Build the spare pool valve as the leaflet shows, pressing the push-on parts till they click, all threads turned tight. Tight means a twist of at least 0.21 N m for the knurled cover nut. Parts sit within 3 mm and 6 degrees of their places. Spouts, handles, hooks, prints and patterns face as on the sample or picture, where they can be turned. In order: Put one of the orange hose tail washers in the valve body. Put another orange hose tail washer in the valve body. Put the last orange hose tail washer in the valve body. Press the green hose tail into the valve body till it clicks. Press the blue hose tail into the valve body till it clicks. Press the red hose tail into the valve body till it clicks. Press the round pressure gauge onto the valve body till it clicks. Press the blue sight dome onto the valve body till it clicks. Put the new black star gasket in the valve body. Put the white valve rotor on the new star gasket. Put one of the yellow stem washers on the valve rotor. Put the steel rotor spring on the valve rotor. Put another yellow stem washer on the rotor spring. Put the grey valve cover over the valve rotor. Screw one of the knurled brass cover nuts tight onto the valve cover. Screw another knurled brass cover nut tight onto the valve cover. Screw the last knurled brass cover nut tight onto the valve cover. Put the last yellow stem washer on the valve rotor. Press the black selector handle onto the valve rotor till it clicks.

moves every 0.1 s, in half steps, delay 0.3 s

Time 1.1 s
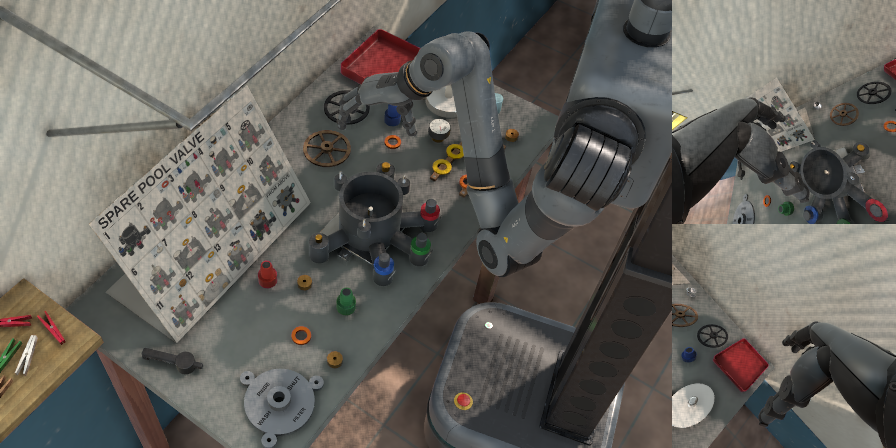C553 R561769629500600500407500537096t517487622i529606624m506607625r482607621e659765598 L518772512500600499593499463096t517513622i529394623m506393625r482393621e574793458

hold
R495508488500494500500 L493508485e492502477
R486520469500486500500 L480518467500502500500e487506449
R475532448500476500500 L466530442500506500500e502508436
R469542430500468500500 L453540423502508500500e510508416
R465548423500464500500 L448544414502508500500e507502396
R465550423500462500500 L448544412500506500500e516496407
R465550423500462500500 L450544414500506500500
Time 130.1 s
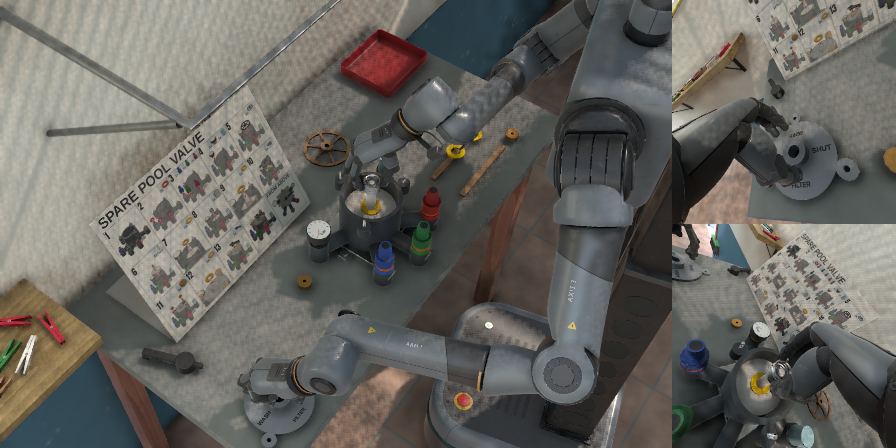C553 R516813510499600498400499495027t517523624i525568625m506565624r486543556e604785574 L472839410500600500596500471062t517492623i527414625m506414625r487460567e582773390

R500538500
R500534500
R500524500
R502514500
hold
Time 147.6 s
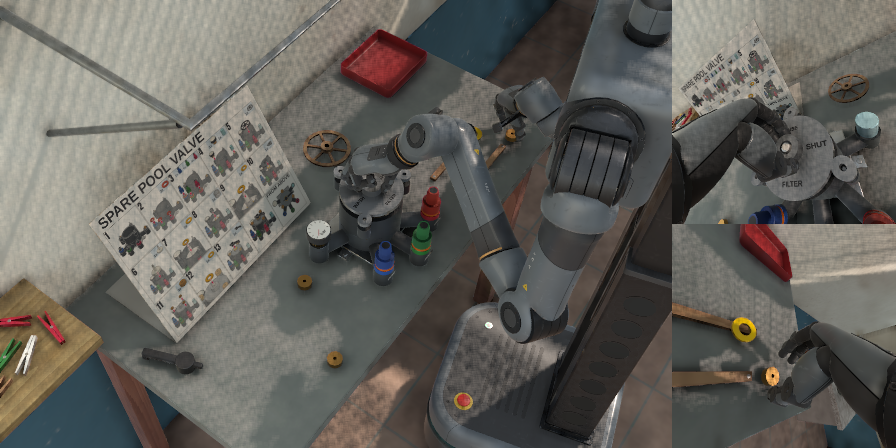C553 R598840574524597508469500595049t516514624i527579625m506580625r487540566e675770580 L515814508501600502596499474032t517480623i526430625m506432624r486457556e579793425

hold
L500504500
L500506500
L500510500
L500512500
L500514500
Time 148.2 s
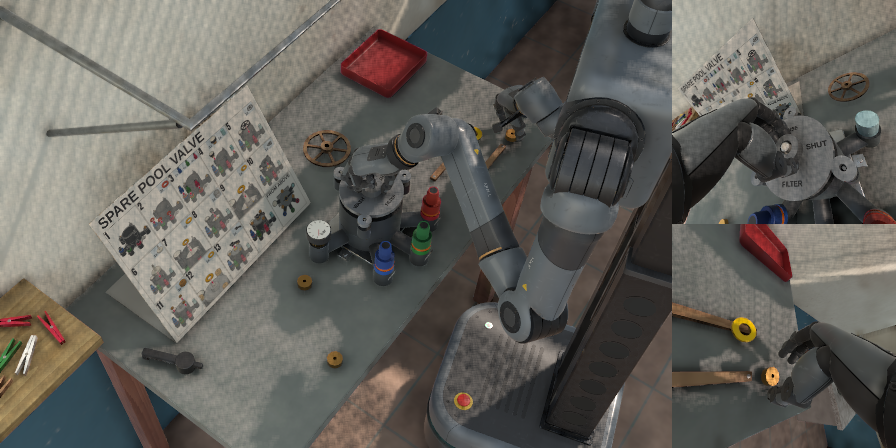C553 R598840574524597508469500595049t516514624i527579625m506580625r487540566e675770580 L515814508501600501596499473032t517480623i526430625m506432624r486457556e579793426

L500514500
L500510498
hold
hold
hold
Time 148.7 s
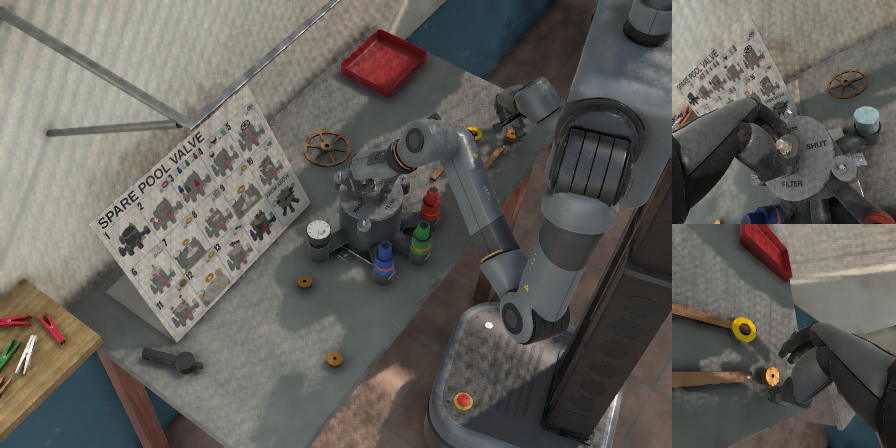C553 R598840574524597508469500595049t516514624i527579625m506580625r487540566e675770580 L515818509501600501596499473032t517480624i526430625m506432624r486457556e580793425

L500502500t501489498i500506499m500504499
Lt500499500i500500501m500501500
Lt500501500i500499500m500499500
Lt500501500i500498500m500498500
Lt500501500i500498500m500498500
L500498498t500502500i500497500m500497500
L500484498t500507500i501491500m500489500r500501504
L498468494t500505500r500501505
L492464467500496500500t500502500i500495500m500494500r500501505e495494484
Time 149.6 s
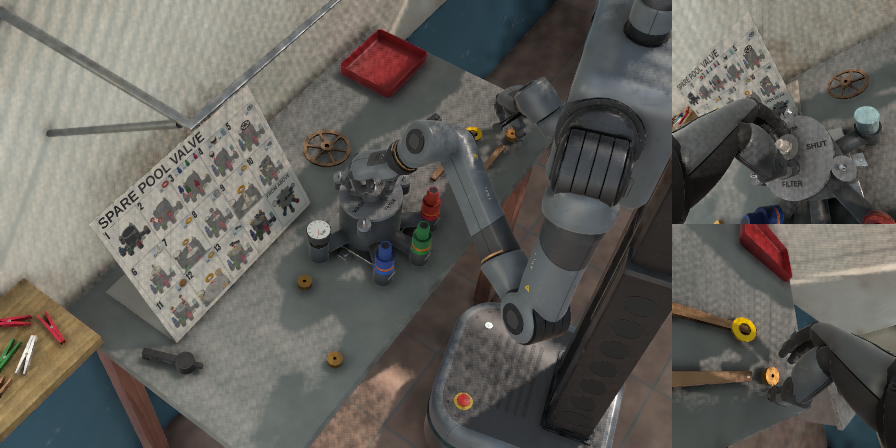C553 R598840574524597508469500595049t516514624i527579625m506580625r487540566e675770580 L515818508501600501596499474038t517482624i526427625m506429624r486457556e580793425

L486472435500490500500i500499500r500501505
L480490410500486500500r500501505
L477508398500486500500r500501504
L477518394498484500500
L477522396498484500500
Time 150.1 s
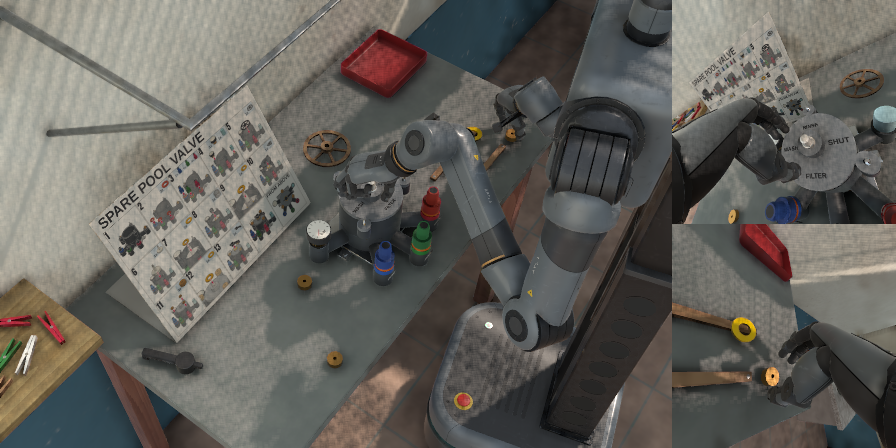C553 R598840574524597508469500595049t516514624i527579625m506580625r487540566e675769580 L512811496501600501598499480051t517487624i527419625m506420624r487459564e582791418

L477526396500484502500e544470447
L477528396500484502500e541468451
L477530396498484500500
L477534398498484500500
L477540400500484502500
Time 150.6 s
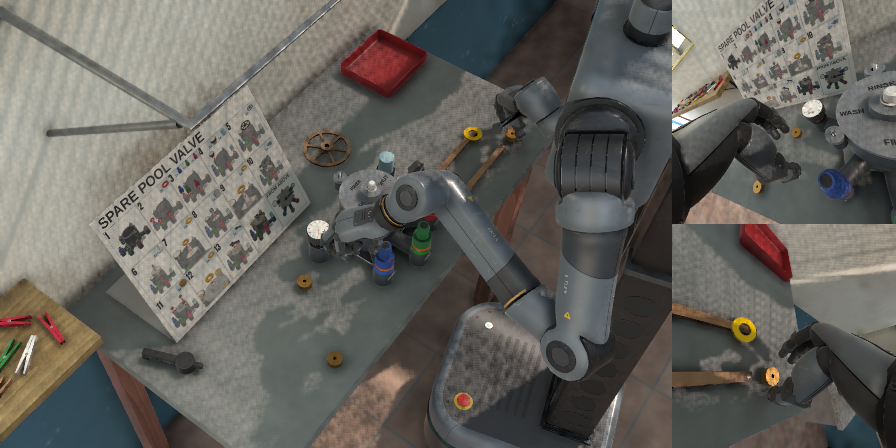C553 R598840574524597508469500595049t516514624i527579625m506580625r487540566e675769580 L506817467501600501600499494050t517486624i527419625m506420624r487460566e594784403

L479544404500484502500
L480554408498486500500
L482560417498486500500e513490491
L484562439500490502500
L490558463500494502500
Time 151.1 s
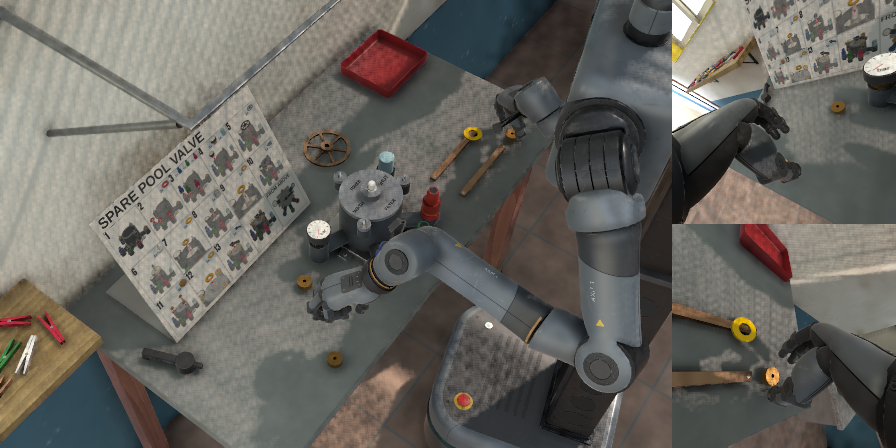C553 R598840574524597508469500595049t516514624i527579625m506580625r487540566e675769580 L500829440501600501600499509050t517486624i527419625m506420624r487460566e603778397

L497534484
L500510498
hold
hold
L500508500t500497500i500503500m500503500
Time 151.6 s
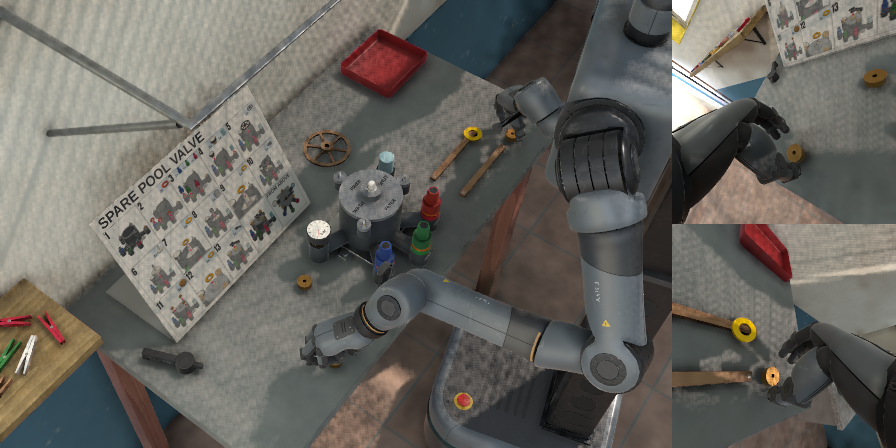C553 R598840574524597508469500595049t516514624i527579625m506580625r487540566e675769580 L498840430500600501599500514050t517486624i527419625m506420624r487460566e604779398

L500516500t500495500i500505500m500505500
L500522502i500505500m500505500
L500526502t499496500i499506500m500505500
L500522500t499496500i499506500m500505500
L500514500t500496500i499506500m500505500
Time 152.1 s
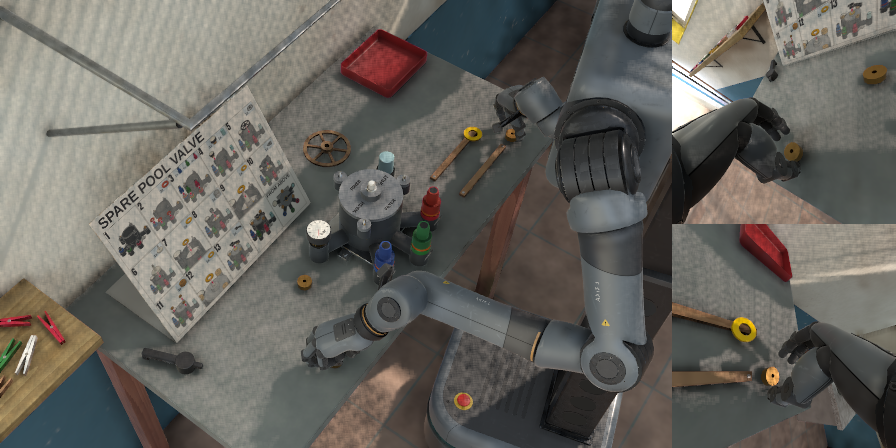C553 R598840574524597508469500595049t516514624i527579625m506580625r487540566e675769580 L498842430500600501599500514044t517483624i526423625m506423624r487460566e604779399

Lt500496500i499506500m500505500
Lt500496500i499507500m500505500
Lt500495500i499507500m500505500
Lt500495500i499507500m500505500
Lt500500499i500501499m500505500
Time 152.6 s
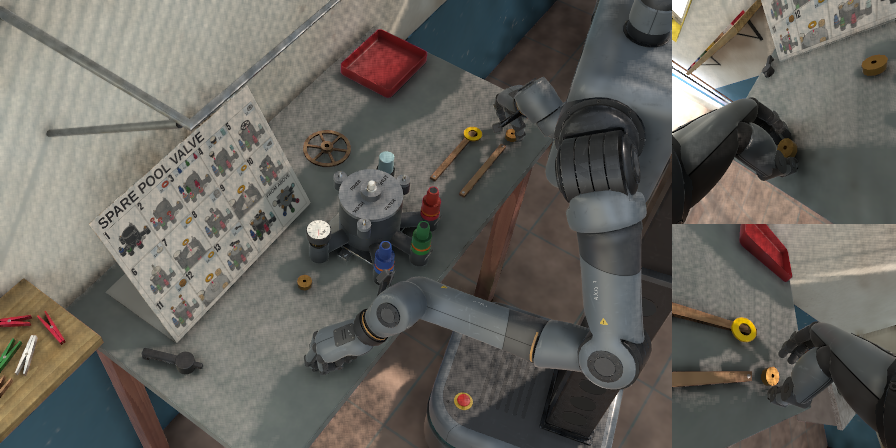C553 R598840574524597508469500595049t516514624i527579625m506580625r487540566e675769580 L498847431500600500599500514029t517478624i525432625m506431624r487460566e604780400

Lm500505500
Lt501500500m500505500
Lt501498500i500502500m500500499
Lt501489498i500505499m500502498r500500499
L500498500t501482496i499508498m500505497r500500497
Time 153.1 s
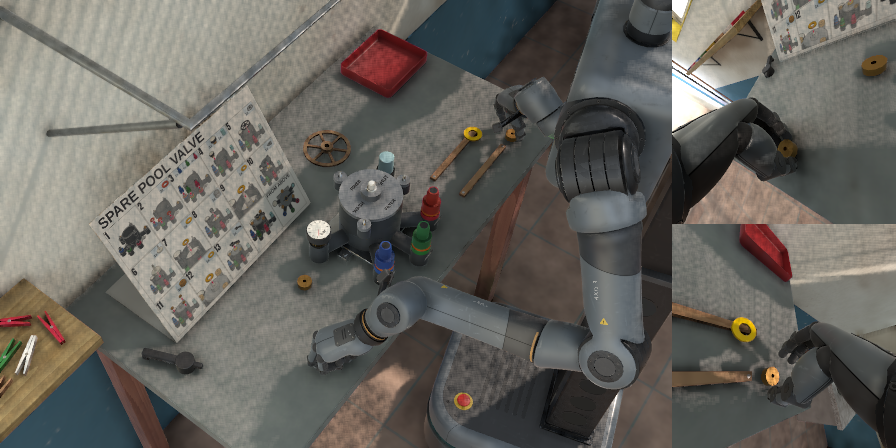C553 R598840574524597508469500595049t516514624i527579625m506580625r487540566e675769580 L498847431500600500599500514024t516477623i525436625m506438625r487460566e604780400

L500492500t501479495i499511497m500508497
L500480502r500500497
L502466506i499512496m500509497r500500497
L508450527t503481495r500500497
L513438551r500500497e496502502
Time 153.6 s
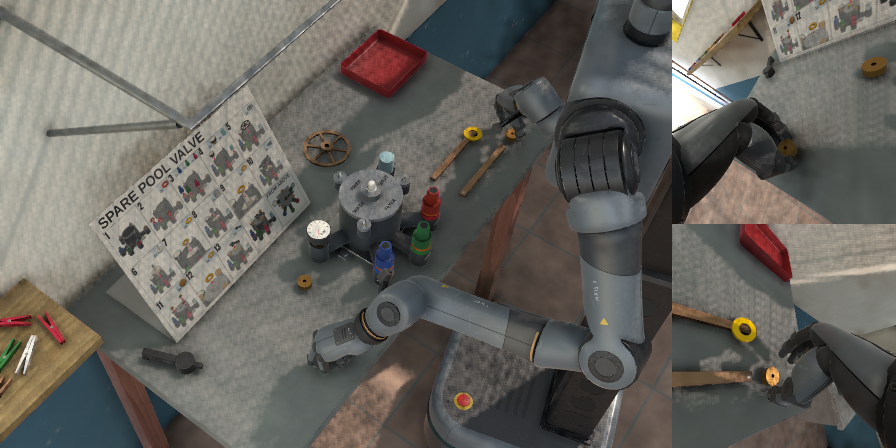C553 R598840574524597508469500595049t516514624i527579625m506580625r487540566e675769580 L498844431500600501599500514020t516474623i525436625m506439624r487460563e604780400

L517440569e491510511
L519446579r500499497e489516521
L518450583
L518454583
L518458585r500499499
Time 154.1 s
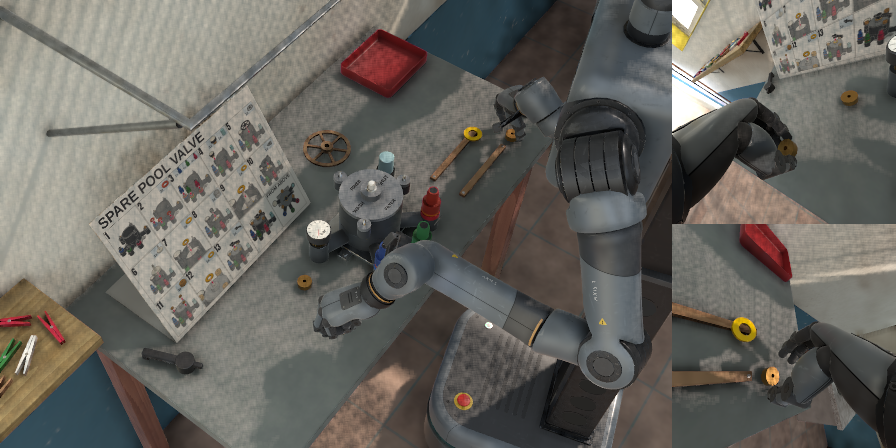C553 R598840574524597508469500595049t516514624i527579625m506580625r487540566e675770580 L501831443500600500599500514020t516475624i525437625m506439624r487460559e604781400

L520460586
L520462588e467526542
L520462588
L520466588
L520470586
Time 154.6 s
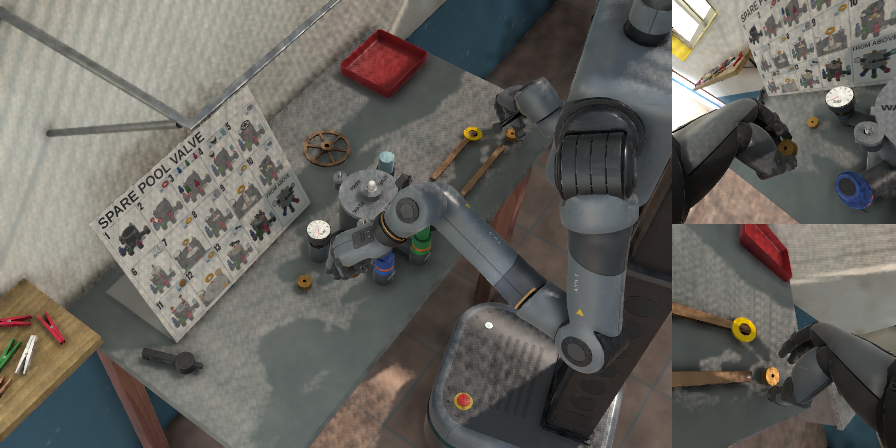C553 R598840574524597508469500595049t516514624i527579625m506580625r487540566e675769580 L506819466499600500599501514020t516475624i525437625m506439624r487458557e599787410

L517480571
L512492553
L506498528
hold
hold
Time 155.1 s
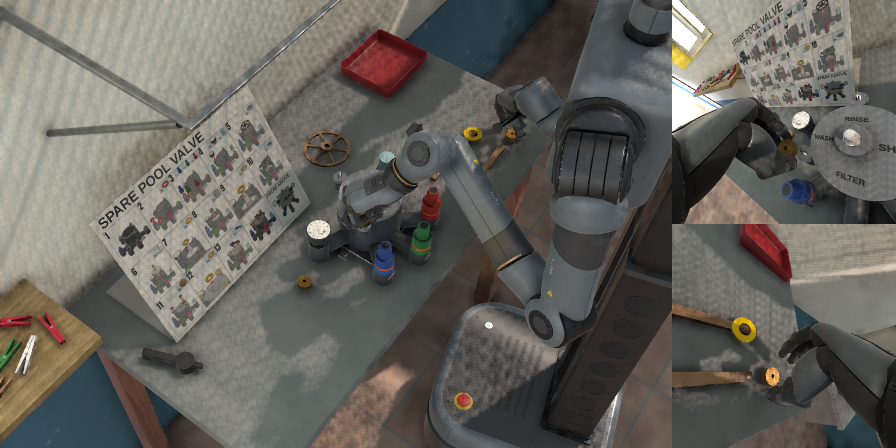C553 R598840574524597508469500595049t516514624i527579625m506580625r487540566e675769580 L511812488499600500599501514020t516475624i525437625m506439624r487458557e590793424

hold
L500502498502500502500
L500504496504500502500
L500508496
L500512498
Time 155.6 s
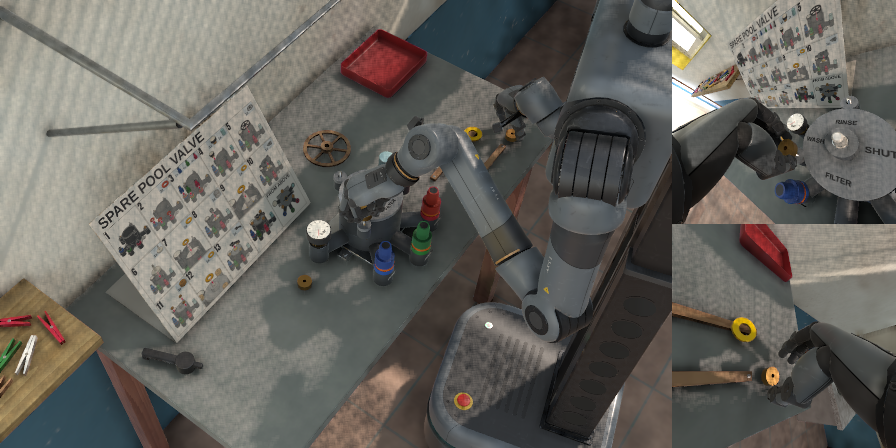C553 R598840574524597508469500595049t516514624i527579625m506580625r487540566e675769580 L512812490499600501599500514020t516475624i525437625m506439624r487458557e589794427

L500514500
L500514500e499498490
L500512500
L500510500
hold
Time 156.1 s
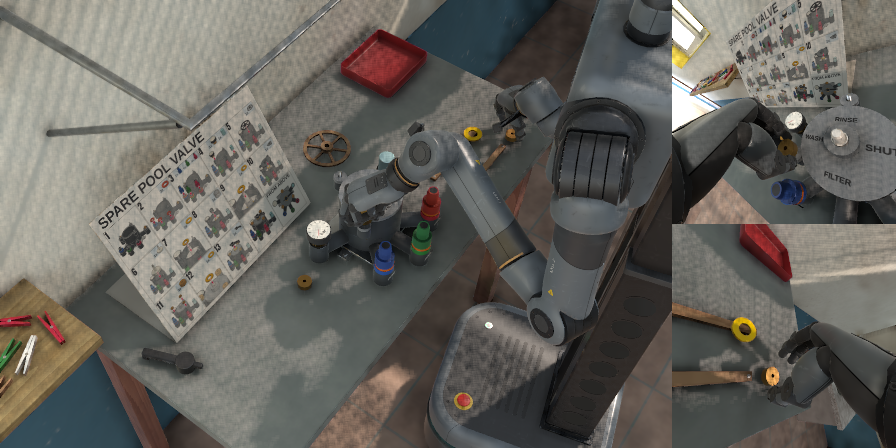C553 R598840574524597508469500595049t516514624i527579625m506580625r487540566e675769580 L512815490499600502599501514020t516475624i525437625m506440624r487458557e591793425

hold
L500502500500522500500
L502502500500546500500
L502502500500560500500
L502502500500564500500
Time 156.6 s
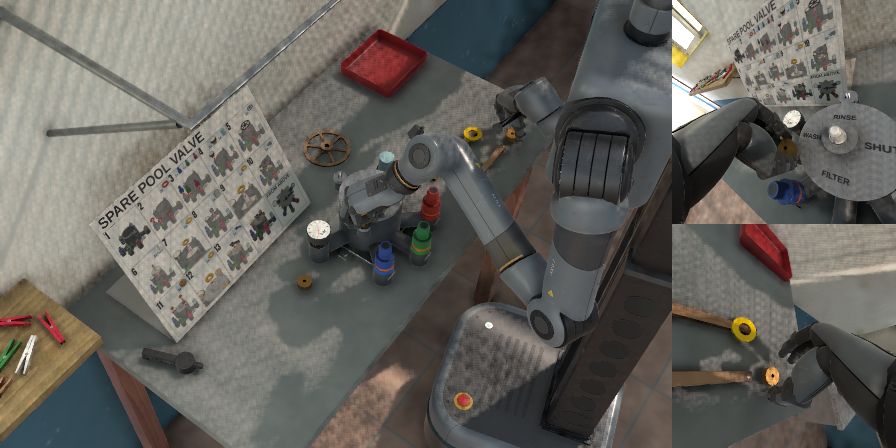C553 R598840575524597508469500595049t516514624i527579625m506580625r487540566e675769580 L512816490499600502600501508020t516475624i525437625m506440624r487458557e591793422

L502502500502564500500e471464428
L502502500502560500500
L502500500500538500500
L502500498500514500500
hold
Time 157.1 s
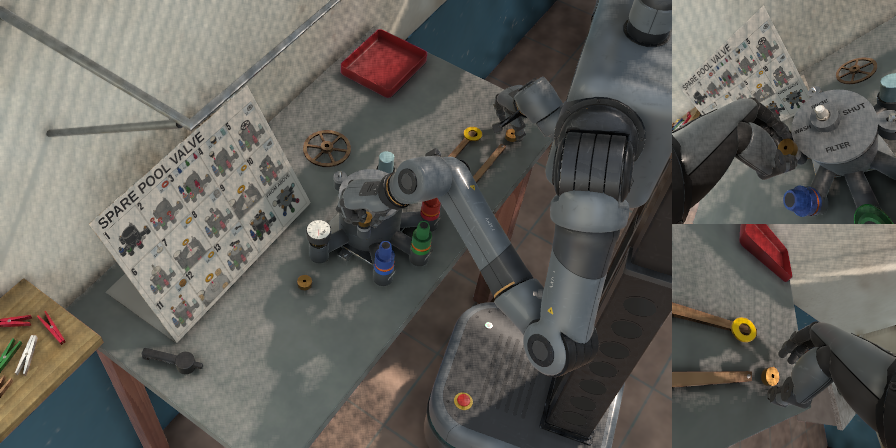C553 R598840574524597508469500595049t516514624i527579625m506580625r487540566e675769580 L512816490500600503590502457020t517474624i525436625m506440624r487458557e586787408

hold
L502502500t500490498i499507499m500504499
L500502500t500501500i500501500m500501500
Li500499500m500499500
Lt500501500i500498500m500498500
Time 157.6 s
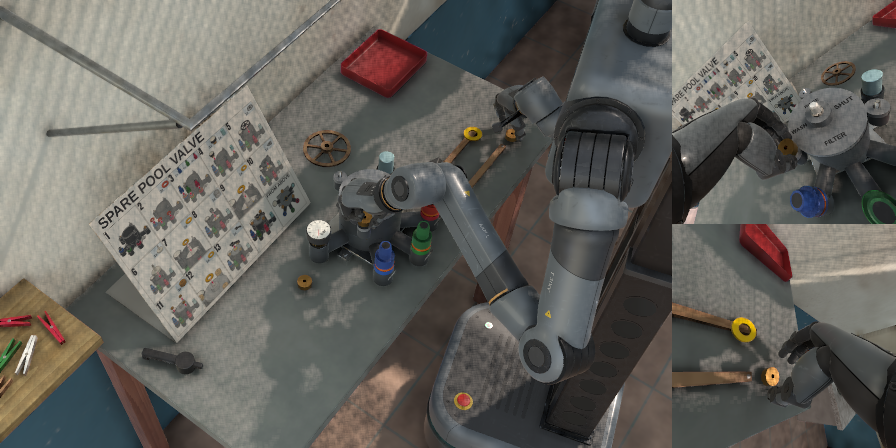C553 R598840574524597508469500595049t516514624i527579625m506580625r487540566e675769580 L512816490500600503585502447020t517474624i525436625m506440624r487458557e583784403

L498504504t500501500i500498500m500498500
L494502506498500500500t500502500i500498500m500497500
L489500507t500508500i501492500m500489500r500501504
L487502509t500513499i501487499m500484500r500502506
L485502509498500500500t500518499i502484500m500481500r500502506
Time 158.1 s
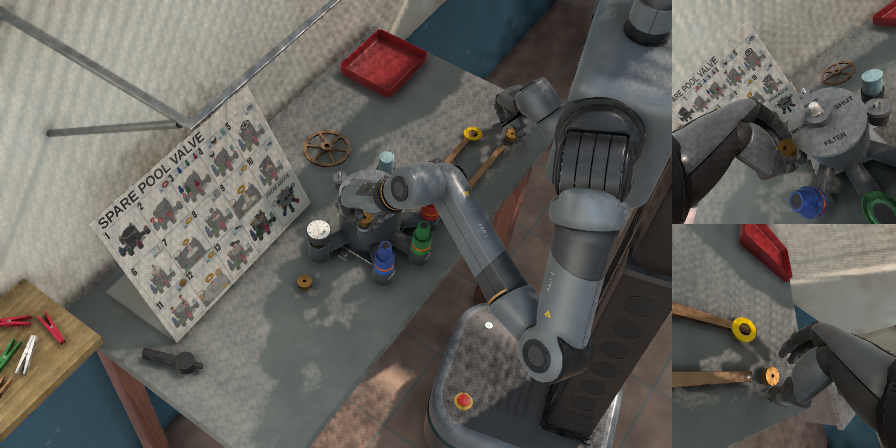C553 R598840574524597508469500595049t516514624i527579625m506580625r487540566e675769580 L511817491500600503585501447026t517478624i525434625m506437625r487458557e583784403

L485502509t501522498i502483500m500482500r500501505
L485502509498500500500t500513500i501486500m500486500r500500504
L487502509t500502500
L491500507t500496501
hold
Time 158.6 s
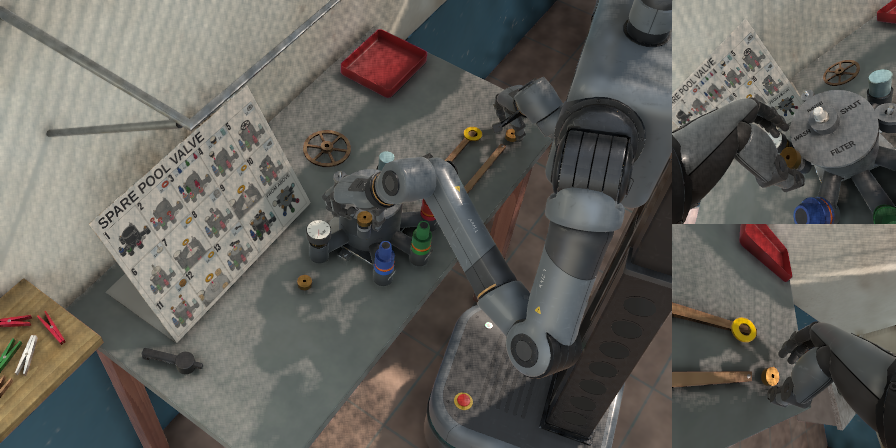C553 R598840574524597508469500595049t516514624i527579625m506580625r487540566e675769580 L508817493500600501585500447073t517502623i527412625m506412625r487460565e579785406

hold
Lt500497501
L496500498t500496501
L480500493t500496500
L465500490
L456498499t499494500
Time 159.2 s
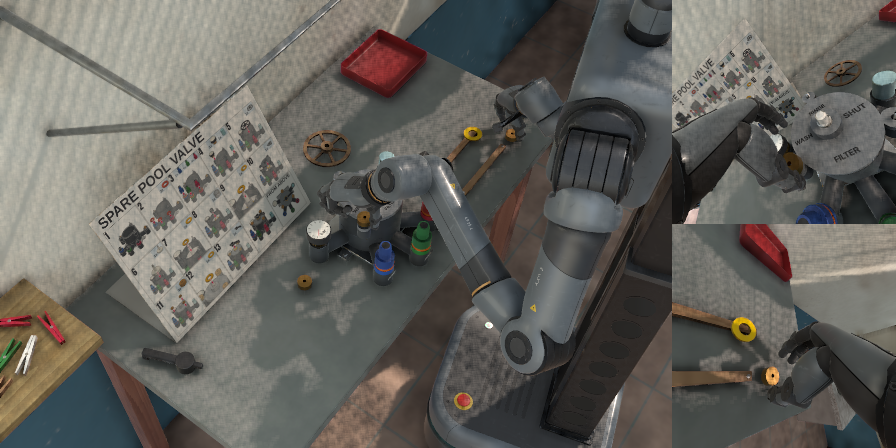C553 R598840574524597508469500595049t516514624i527579625m506580625r487540566e675769580 L506817494500600500585500447078t517502624i528407625m506407625r487460566e577786408

L459498517t500491501
L476500534500500500500t502491501
L495500544
R502500502 L517498537t504495501
L534498524t504499501
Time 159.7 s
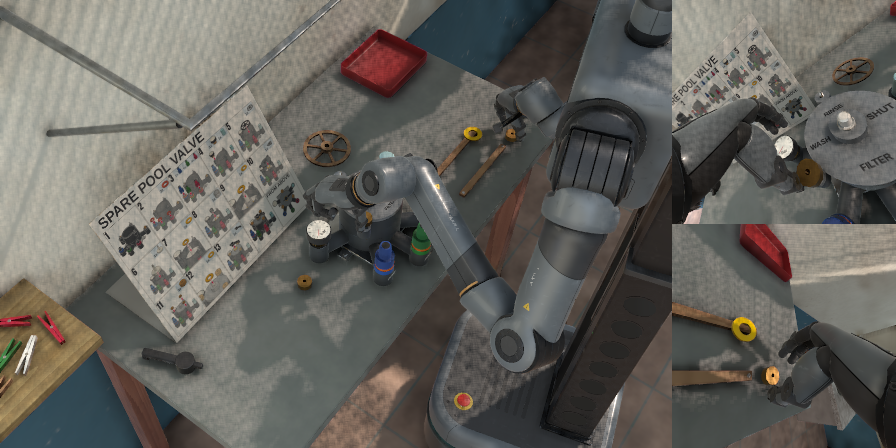C553 R598840574524597508469500595049t516514624i527579625m506580625r487540566e675769580 L498817494500600500585500447077t514500623i528407625m506407625r487460566e570786411

L540498503t502502500
L537500485t501506500
L522502467t500509499
L505502456t497511499
L483502459t494511499
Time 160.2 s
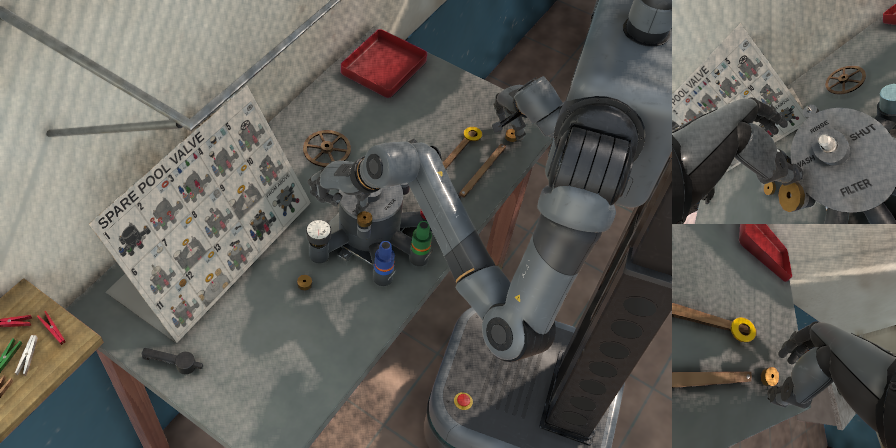C553 R598840575524597508469500595049t516514624i527579625m506580625r487540566e675769580 L503817501500600500585500447067t519490624i528407625m506407625r487460566e571787414

L464500467t491508499
L455500489t491500500
L457500513t492494500
L476500534t495492501
L495498544t499491501
